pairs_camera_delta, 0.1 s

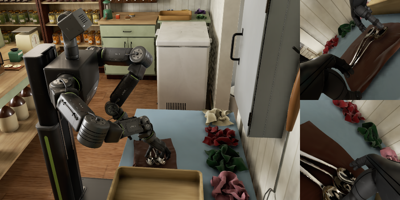R 33 264 1366, -12 88 46, 99 8 10, 81, tips 12 -10 103, 20 89 104, 6 89 105, -8 34 55, -18 33 50. L -75 196 1500, 13 88 45, -98 6 17, 37, tips 12 -14 104, 20 -64 106, 5 -64 105, -8 -34 56, -18 -33 50. Base. Camera 1675, -3 -88 -47

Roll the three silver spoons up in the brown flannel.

R: position x=+0 y=+9 z=+5 rotation rx=+0.0 ry=+0.0 rz=+0.0 thumb thumb_x=+0 thumb_y=+0 thumb_z=+0 index index_x=+0 index_y=+0 index_z=+0 middle middle_x=+0 middle_y=+0 middle_z=+0 ring ring_x=+0 ring_y=+0 ring_z=+0 little little_x=+0 little_y=+0 little_z=+0 | L: position x=+0 y=+0 z=+0 grip=+1 thumb thumb_x=+0 thumb_y=+0 thumb_z=+0 index index_x=+0 index_y=+1 index_z=+0 middle middle_x=+0 middle_y=-1 middle_z=+0 ring ring_x=+0 ring_y=+0 ring_z=+0 little little_x=+0 little_y=+0 little_z=+0 | base forward=+0 left=+0 turn_left=+0.0
